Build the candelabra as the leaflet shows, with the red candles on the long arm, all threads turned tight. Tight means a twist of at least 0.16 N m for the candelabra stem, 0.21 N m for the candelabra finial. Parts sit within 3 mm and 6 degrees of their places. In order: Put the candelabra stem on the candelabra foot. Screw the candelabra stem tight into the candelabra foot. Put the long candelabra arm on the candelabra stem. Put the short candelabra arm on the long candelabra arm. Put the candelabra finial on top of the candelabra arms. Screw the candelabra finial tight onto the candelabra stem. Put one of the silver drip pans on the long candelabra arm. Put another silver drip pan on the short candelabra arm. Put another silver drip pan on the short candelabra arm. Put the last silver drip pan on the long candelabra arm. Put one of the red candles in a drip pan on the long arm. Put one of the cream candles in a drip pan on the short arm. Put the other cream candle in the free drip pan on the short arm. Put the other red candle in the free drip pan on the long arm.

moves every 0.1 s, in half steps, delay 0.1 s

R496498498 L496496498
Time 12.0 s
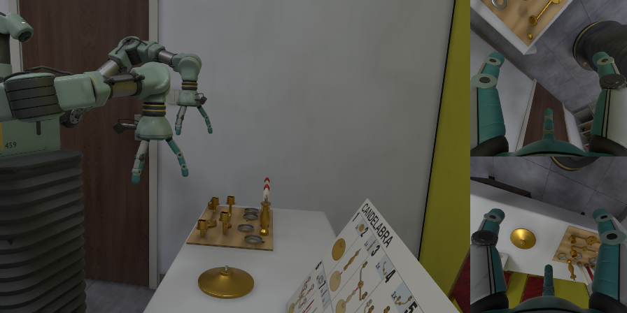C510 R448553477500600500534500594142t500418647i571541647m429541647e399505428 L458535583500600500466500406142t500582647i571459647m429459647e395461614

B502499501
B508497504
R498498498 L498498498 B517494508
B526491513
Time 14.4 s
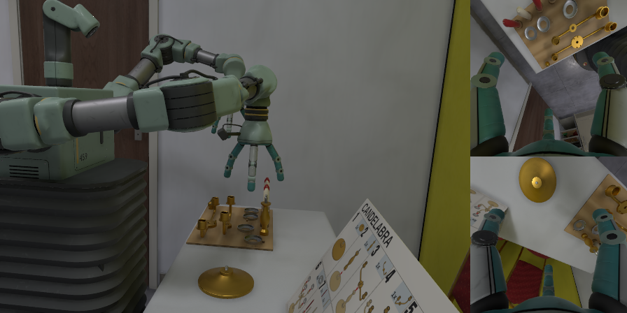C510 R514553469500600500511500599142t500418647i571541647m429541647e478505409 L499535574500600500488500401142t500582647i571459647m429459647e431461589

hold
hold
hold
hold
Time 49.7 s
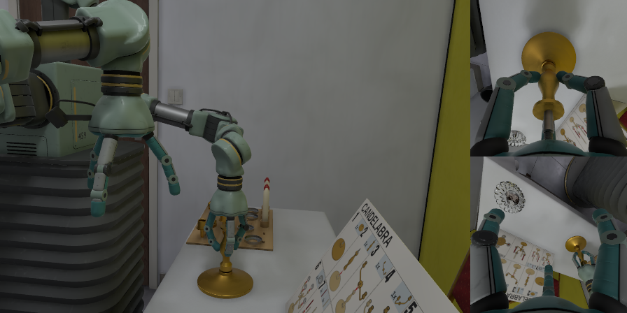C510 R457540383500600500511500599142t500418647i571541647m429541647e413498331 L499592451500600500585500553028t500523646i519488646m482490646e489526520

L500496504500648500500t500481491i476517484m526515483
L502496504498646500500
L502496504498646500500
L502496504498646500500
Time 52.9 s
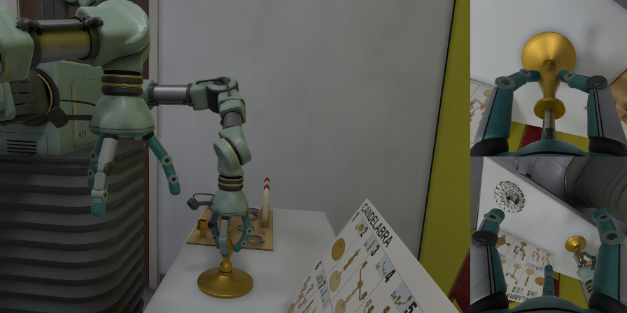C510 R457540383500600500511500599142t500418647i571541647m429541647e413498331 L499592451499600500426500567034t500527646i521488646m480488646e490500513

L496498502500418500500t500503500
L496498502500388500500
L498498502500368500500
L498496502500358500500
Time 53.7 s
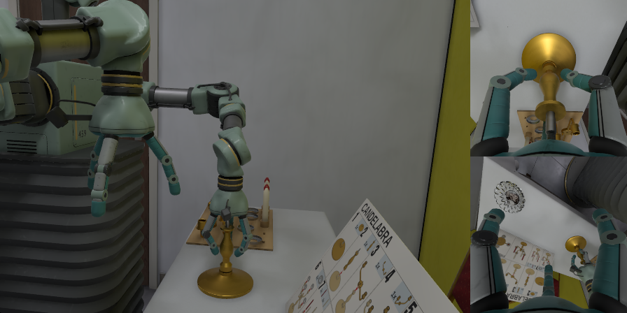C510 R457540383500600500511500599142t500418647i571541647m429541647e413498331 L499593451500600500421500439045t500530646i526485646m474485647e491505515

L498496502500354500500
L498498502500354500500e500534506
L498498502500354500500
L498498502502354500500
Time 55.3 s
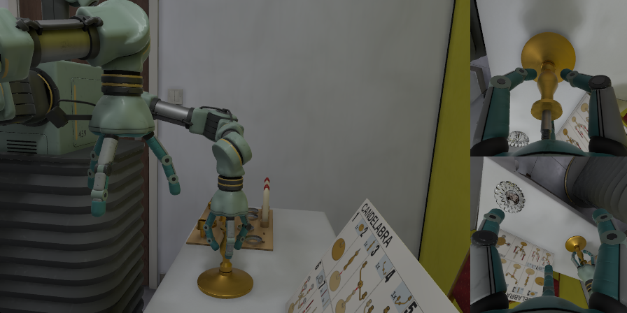C510 R457540383500600500511500599142t500418647i571541647m429541647e413498331 L499593451500600500575500567045t500530646i526485646m474485647e489524520

L496498502500354500500
L498496502500354500500
L498496502502368498500
L498498502502390500500
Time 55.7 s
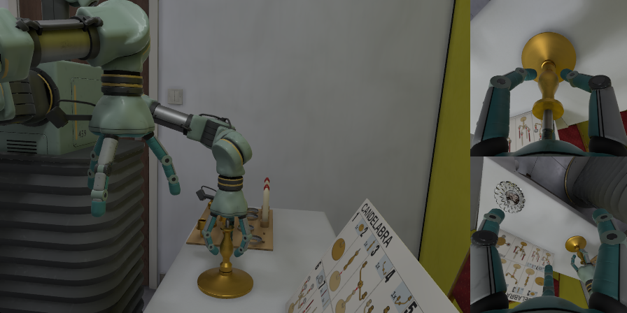C510 R457540383500600500511500599142t500418647i571541647m429541647e413498331 L499592451500600500501500600045t500530646i526485646m474485647e487531520

L498498502500426500500
L498498502500458500500
hold
hold
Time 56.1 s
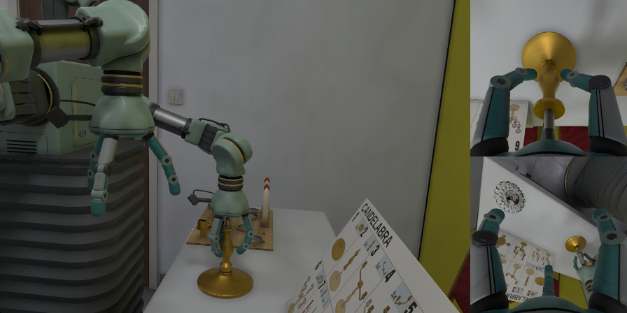C510 R457540383500600500511500599142t500418647i571541647m429541647e413498331 L499592451500600500460500592045t500530646i526485646m474485647e486535520

hold
Lt500499500i499501500m501501500
Lt500496500i496502500m504503500
hold
Lt500496500i496502500m504502500
Lt500496500i496503500m504502500
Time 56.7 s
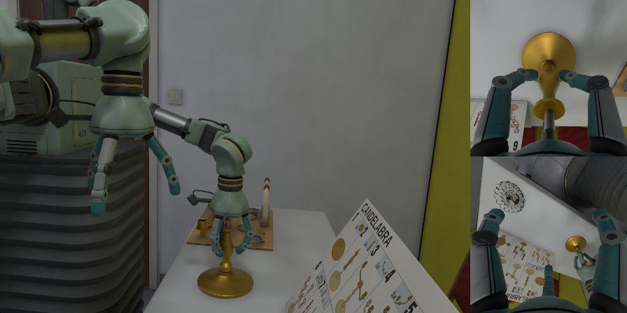C510 R457540383500600500511500599142t500418647i571541647m429541647e413498331 L499592451500600500460500592038t500527646i523486646m476487647e486535520

Lt500496500i496503500m504502500
Lt500501500i496503500m504502500
Li501500500m504502500
Lt500498499i497502499m502501499
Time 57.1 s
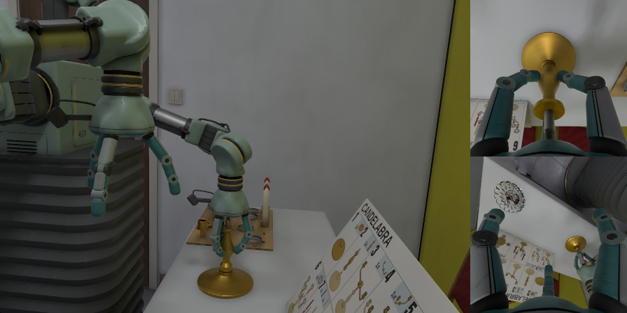C510 R457540383500600500511500599142t500418647i571541647m429541647e413498331 L499592451500600500460500592032t500526646i521488647m481489647e486535520

Lt500488496i486508493m512507493
Lt500482493i479512489m519511489
Lt500484494
L498496502500502500500
L498496502500520500500
L498496502500548500500
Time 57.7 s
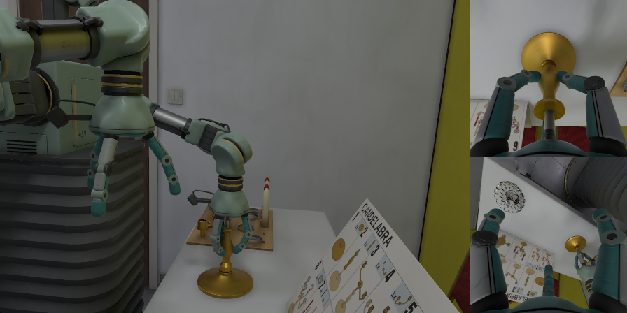C510 R457540383500600500511500599142t500418647i571541647m429541647e413498331 L499593451500600500462500592028t500523646i519488646m482490646e486535520

L498496502498584500500
L498496502498616500500e508474500
L498496504498634500500
L498496502498644500500
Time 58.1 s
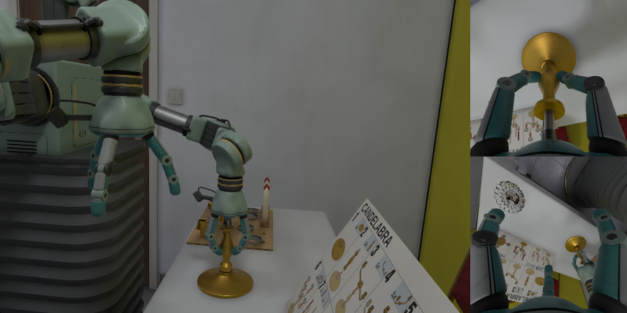C510 R457540383500600500511500599142t500418647i571541647m429541647e413498331 L499593451500600500517500599028t500523646i519488646m482490646e487531520

L498496502500646500500t500484493i480514488m520511489
L498498502500646500500t500485494i481514489m519510490
L500498504500646500500t500483492i479515487m522511488
L500496504498646500500t500485494i481513489m519510490
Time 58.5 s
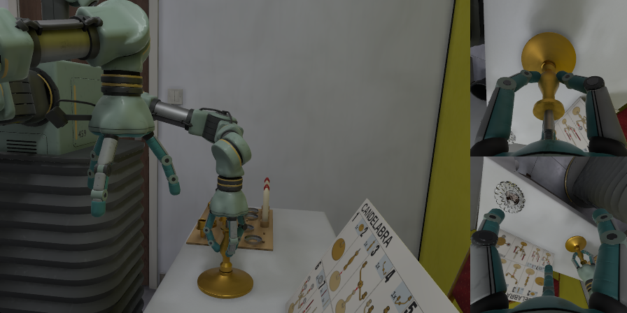C510 R457540383500600500511500599142t500418647i571541647m429541647e413498331 L499593451500600501584500555028t500523646i519488646m482489646e489524520

L500496504498648500500t500483492i478515487m521512488
L500496504498648500500t500481491i476517484m524514485
L500496502500648500500t500480490i475518483m525515484
L500496502500646500500
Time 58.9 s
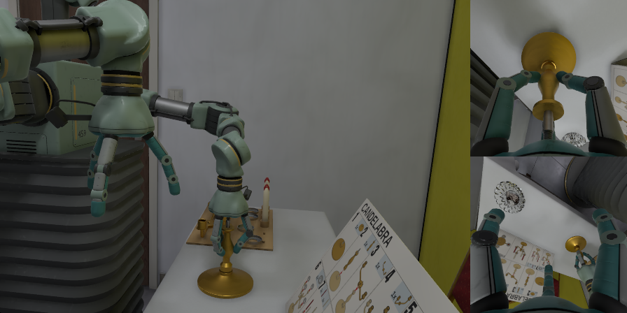C510 R457540383500600500511500599142t500418647i571541647m429541647e413498331 L499593451500600500599500485028t500522646i519488646m482489646e490519519

L502496502500646500500
L502496502498646500500m526514484
L502496502498646500500
L502496502498648500500
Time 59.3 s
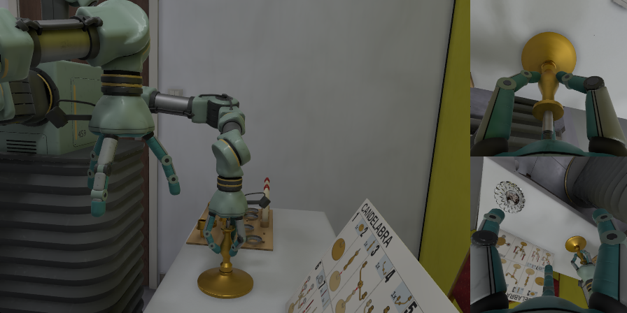C510 R457540383500600500511500599142t500418647i571541647m429541647e413498331 L498593451500600500556501417027t500522646i519488646m482489646e491513518

L502496502498648500500
L502496502498648500500
L502496500498646500500
L502496500500646498500
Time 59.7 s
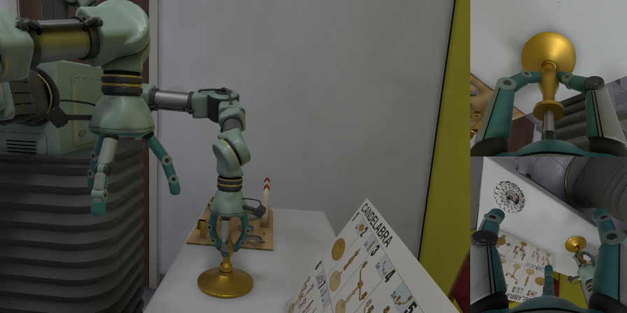C510 R457540383500600500511500599142t500418647i571541647m429541647e413498331 L499593451499600500467500406027t500522646i518488646m482489646e491507516

L500496500500646498500
L500496500498648500500
L500496500498648500500
L500496500498648500500
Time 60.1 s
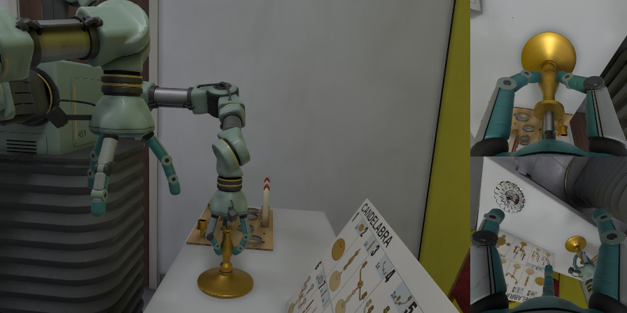C510 R457540383500600500511500599142t500418647i571541647m429541647e413498331 L499593451500600500408500461027t500522646i518488646m482489646e490504514

L500496500500648500500
L500496500500646500500
L498496500500634500500
L498496500498616500500
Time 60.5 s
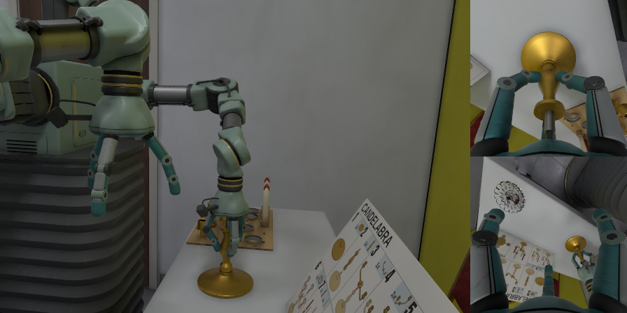C510 R457540383500600500511500599142t500418647i571541647m429541647e413498331 L499593451500600500408500540027t500523646i519489646m483490646e490500513

L498496500498582500500
L498496500500546500500
Lt500482491i477514486m522511487
Lt500480490i475516484m525513485
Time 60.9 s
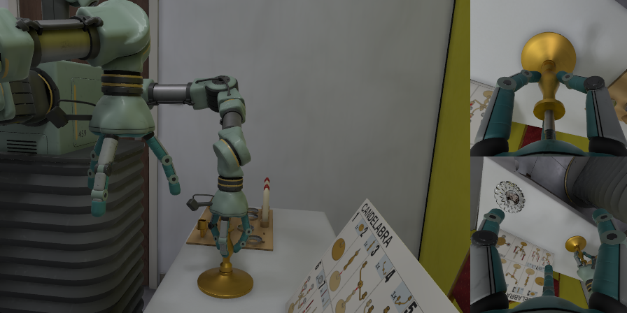C510 R457540383500600500511500599142t500418647i571541647m429541647e413498331 L499593451500600500428500569027t500523646i519489646m483490646e490500512

Lm524512485
Lt500485494i482512490m518509491
Lt500490496i488508494m512506494
Lt500498499i497502499m503501499
L498496502498498500500t500501500i501500500m499500500
L498496502498494500500t500502500i502499500m498499500
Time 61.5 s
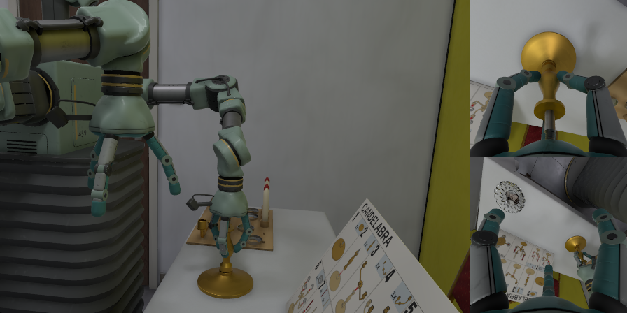C510 R457540383500600500511500599142t500418647i571541647m429541647e413498331 L499593451500600500429500570030t500524646i520488646m482489646e490499512

L498498502500484500500t500503500i503498500m498498500
L498498502500464500500t500504500i505497500m495496500
L498498502500440500500t500505500m494497500e502518500
L498498502500408500500t500502500
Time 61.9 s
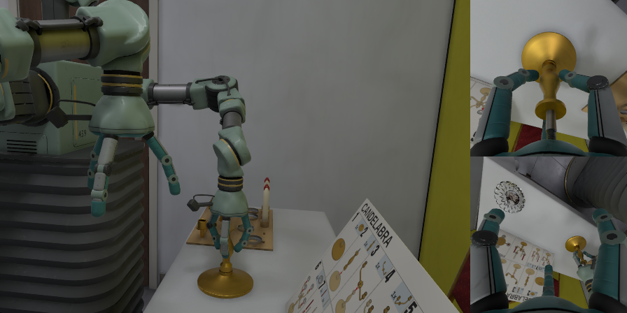C510 R457540383500600500511500599142t500418647i571541647m429541647e413498331 L499593451500600500421500561039t500529646i524486647m478487646e490500512

L496498502500382500500t500501500i502499500m497499500
L498498504500366500500
L496498502500360500500
L498498502500358498500
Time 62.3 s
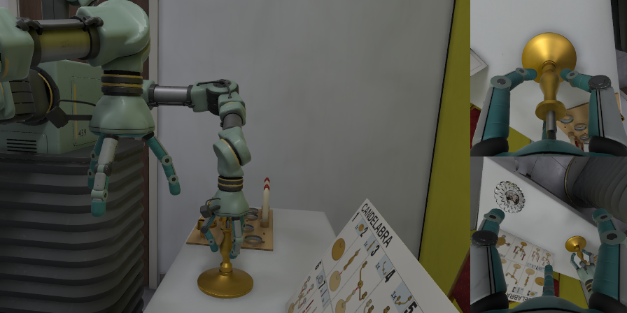C510 R457540383500600500511500599142t500418647i571541647m429541647e413497331 L499593451500600500400500501044t500530646i526485647m474485646e490502514

L498498502500356498500
L498496502500356498500
L498498504500356500500
L496498502500358500500
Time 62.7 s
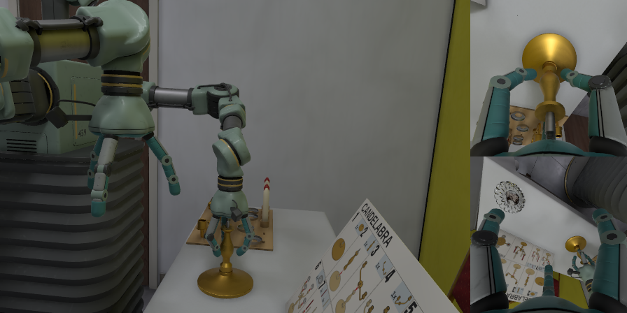C510 R457540383500600500511500599142t500418647i571541647m429541647e413497331 L499593451500600500430500428045t500530646i526485647m474485646e491505515

L498498502500358500500
L498496502500358500500
L498498502500356500500
L498496502500356500500e498538510
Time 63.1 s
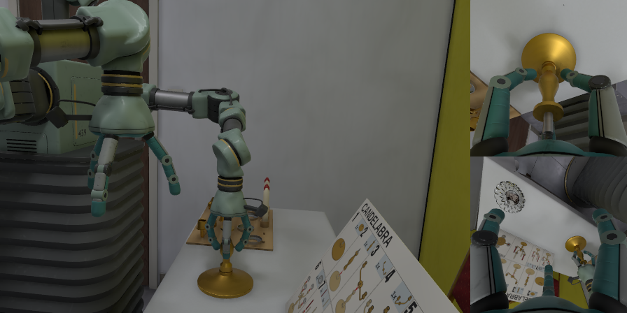C510 R457540383500600500511500599142t500418647i571541647m429541647e413497331 L499593451500600500503500400045t500530646i526485647m474485646e491509516

L498498502500356500500
L498498502500356500500
L498498502502358500500
L498498502502358500500
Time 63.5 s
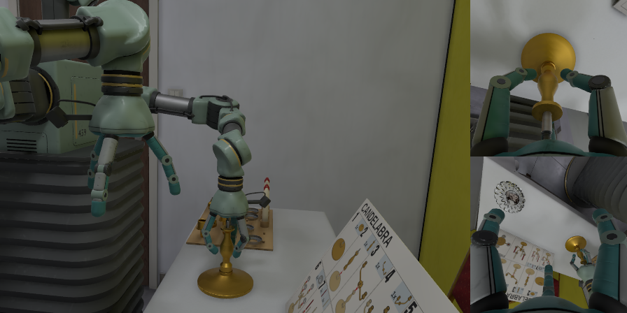C510 R457540383500600500511500599142t500418647i571541647m429541647e413497331 L499593451500600500581500442045t500530646i526485647m474485646e490516519

L498498502502358500500
L498498502500356498500
L498498502500364498500
L498496502500384498500
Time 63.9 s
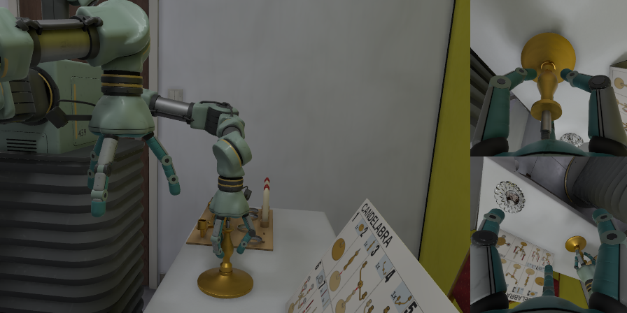C510 R457540383500600500511500599142t500418647i571541647m429541647e413497331 L499593451500600500598500518045t500530646i526485647m474485646e490521520

L498498502500412500500
L498498502500448500500
hold
L498496502500492500500
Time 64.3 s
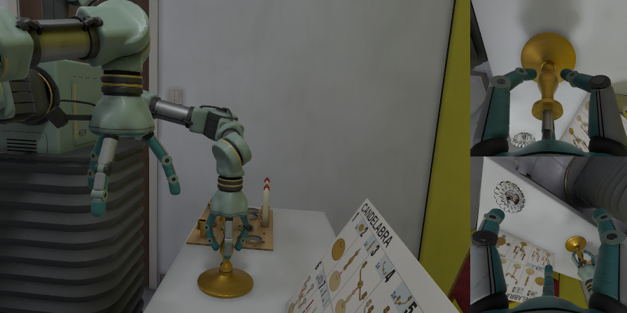C510 R457540383500600500511500599142t500418647i571541647m429541647e413497331 L499593451500600500584500554045t500530646i526485647m474485646e489524520

hold
hold
Lt500499500i499501500m501501500
Lt500495500i496503500m504502500
hold
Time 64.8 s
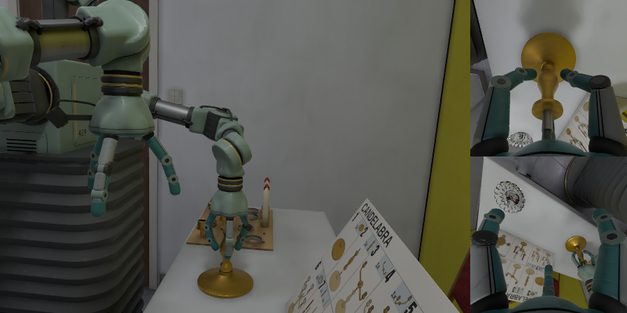C510 R457540383500600500511500599142t500418647i571541647m429541647e413497331 L499593451500600500584500555042t500529646i525485647m475486646e489524520

Lt500495500i496503500m504502500
Lt500496500i495502500m504502500
Lt500496500i495502500m504502500
Lt500495500i499500500m504502500
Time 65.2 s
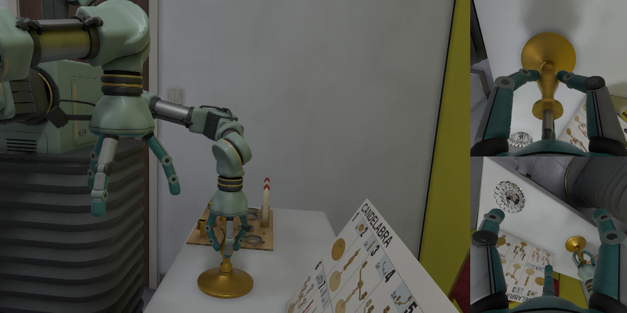C510 R457540383500600500511500599142t500418647i571541647m429541647e413497331 L499593451500600500584500555032t500524647i521488647m480488647e489524520

Lt500501500m504503500
Lt500494498i491506496m507504497
Lt500487494i481511490m516509491
Lt500484492i478513488m519511488
L498498504500518500500t500485493i480512489m518510490
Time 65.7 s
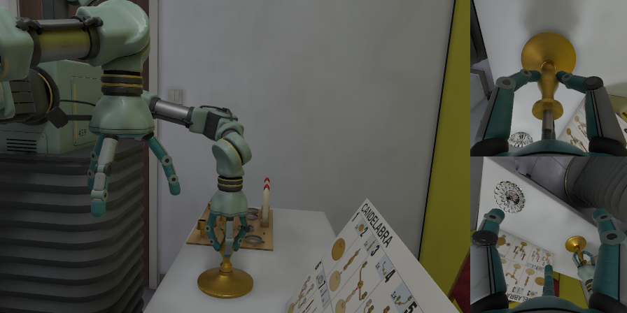C510 R457540383500600500511500599142t500418647i571541647m429541647e413497331 L499593451500600500584500555028t500522646i520488646m482489646e489524520

L498496502500546500500
L498496502500582500500
L498496502500614500500
L498496502498634500500
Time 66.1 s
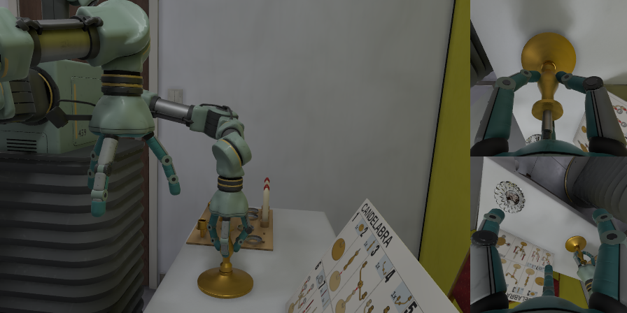C510 R457540383500600500511500599142t500418647i571541647m429541647e413497331 L499593451500600500596500529028t500522646i520488646m482489646e489522520

L500496502498642500500
L500498502498646500500i480513489m518510490
L500496504500646500500t500483492i477514487m521512488
L500496504500648500500t500481491i475516485m524513486
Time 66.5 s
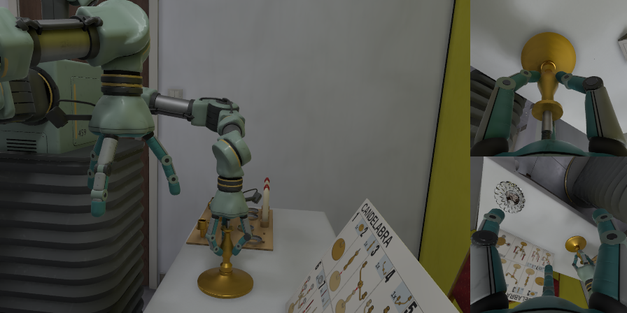C510 R457540383500600500511500599142t500418647i571541647m429541647e413497331 L499593451500600500582500443028t500521646i519488646m481489646e490515518

L500496502500646500500t500480490i474517484m526514484
L500496502498646500500i475517484
L500496502498646500500
L500496502498648500500
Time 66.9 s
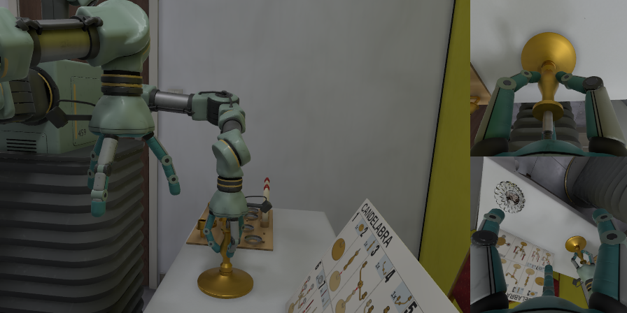C510 R457540383500600500511500599142t500418647i571541647m429541647e413497331 L499593451500600500514500401027t500521646i519488646m481490646e491510517

L500496502498648500500
L500496502498648500500e500482492
L500496502500648500500
L500496502500648500500
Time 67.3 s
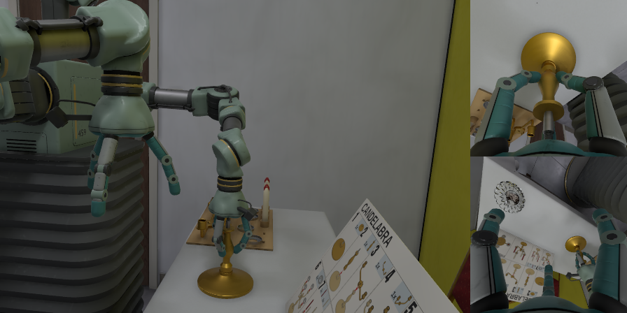C510 R457540383500600500511500599142t500418647i571541647m429541647e413497331 L499593451500600500445500417027t500522646i518488646m481490646e491506516

L500496502500646500500i476518485m526512484
L500496502498632500500
L500496502498612500500
L500496500498578500500
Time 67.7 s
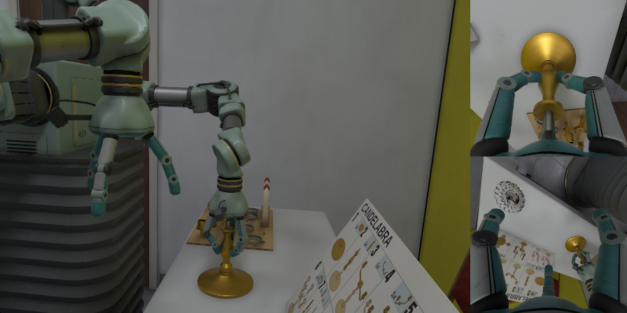C510 R457540383500600500511500599142t500418647i571541647m429541647e413498331 L499593451500600500401500488027t500522646i519488646m481490646e490503514

L500496500500544500500
hold
hold
Li478519485m528510484
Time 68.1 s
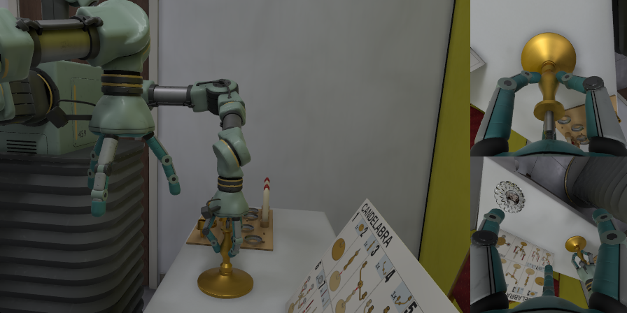C510 R457540383500600500511500599142t500418647i571541647m429541647e413498331 L499593451500600500400500507027t500522646i518488646m480491646e490502513

hold
L500496502500510500500
L500496502500540500500
L500496502500562500500i479520485m528509484
L498496500500556498500
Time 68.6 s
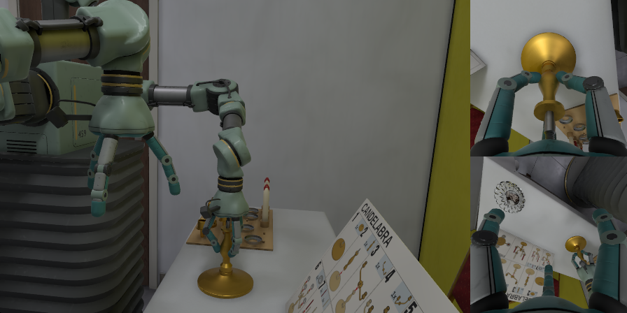C510 R457540383500600500511500599142t500418647i571541647m429541647e413498331 L499593451499600500401499513027t500522646i518488646m480491646e490502513

hold
hold
L500496502i480521485m529508484
hold
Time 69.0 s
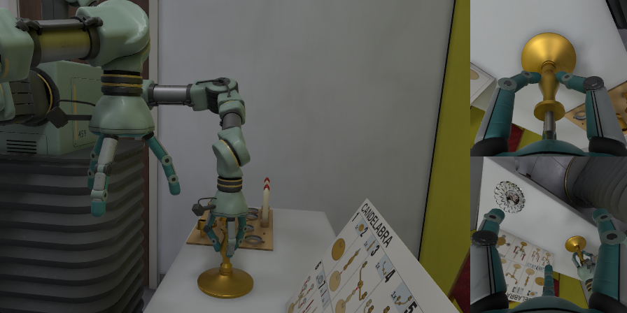C510 R457540383500600500511500599142t500418647i571541647m429541647e413498331 L499593451500600500407500536027t500522646i517488646m480492646e490501513

hold
L500496502500512500500i481522485m530507483
L500496502500528500500
L500496502500532500500
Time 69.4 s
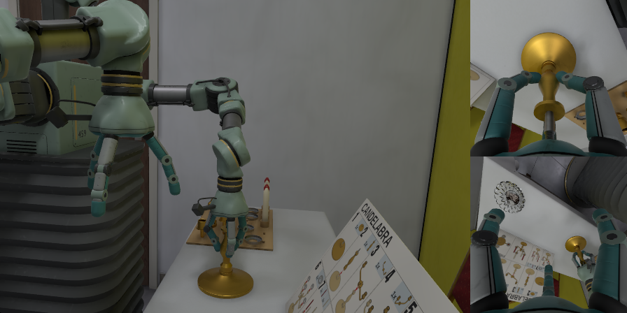C510 R457540383500600500511500599142t500418647i571541647m429541647e413498331 L499593451500600500408500540027t500522646i517488646m480492646e490501513

L500496502498526500500
Li482524485m531504484
hold
Li483526485m532503484
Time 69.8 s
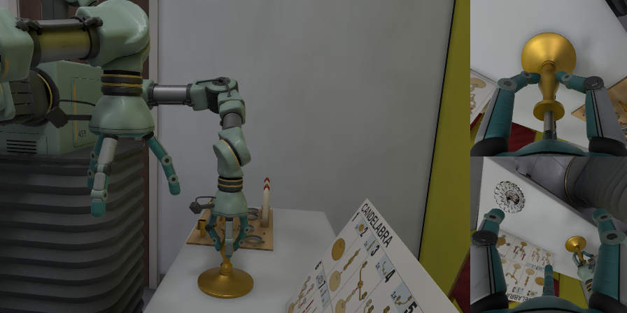C510 R457540383500600500511500599142t500418647i571541647m429541647e413498331 L499593451499600500413500549027t500522646i517487646m480493646e490501513

hold
Lt500485493i487520490m523502489
Lt500495498i496506498m507500498
L498494500t500501500i501500500m499499500
Lt500502500i502499500m498498500
L498488502t500502500i503499500m498498500
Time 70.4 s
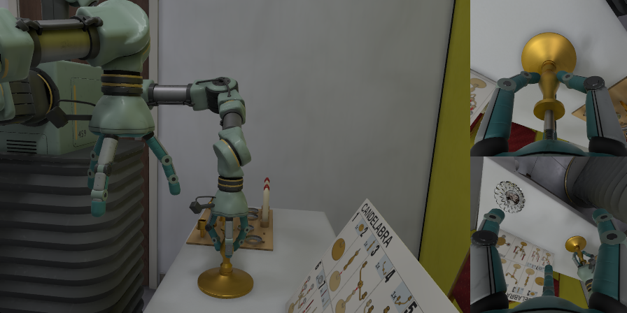C510 R457540383500600500511500599142t500418647i571541647m429541647e413498331 L499593451500600500413500550030t500524646i518486646m479494646e490501513

L498466502t500503500i504498500m496497500
L496438502t500513499i512495500m490491500
L496406502t500516499i515494500m488489500
L496384502t500511500
